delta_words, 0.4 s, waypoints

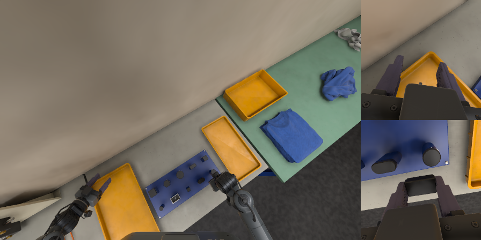R 192 844 -32, 1 100 0, 86 -1 51, 49. L -405 800 -22, 25 62 75, 95 0 -31, 59. Base. Head 0 69. Camera 970, 0 93 36, 100 0 0

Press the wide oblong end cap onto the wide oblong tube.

R left 135 down 1 near 58 tipaway 0 close 10 L right 0 tipaway 0 B500500500
